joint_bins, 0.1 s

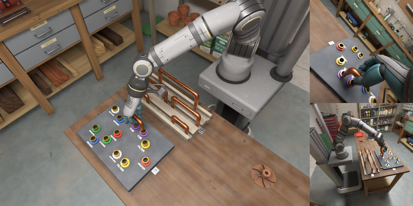R joints -21 30 -47 99 50 41 -52, 534 -99 100, -15 0 -99, 99 3 -15, 10, tips 13 27 104, 18 50 105, 4 49 104. Torso joints 534. Base. Camera 748 269 768, -38 -45 -81, -71 70 -6

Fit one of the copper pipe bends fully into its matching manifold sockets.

131 129 130 127 130 130 125 0 128 128 128 128 128 128 128 128 128 128 128 128 128
